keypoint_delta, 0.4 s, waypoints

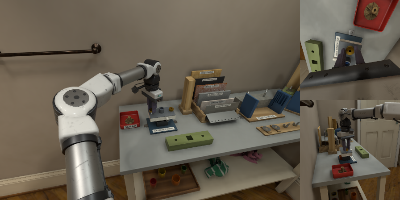R 9 427 584, 1 100 0, -60 0 80, 26. Camera 1342, 0 54 84, 100 0 0

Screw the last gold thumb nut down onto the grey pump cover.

R500506500484501520514501480
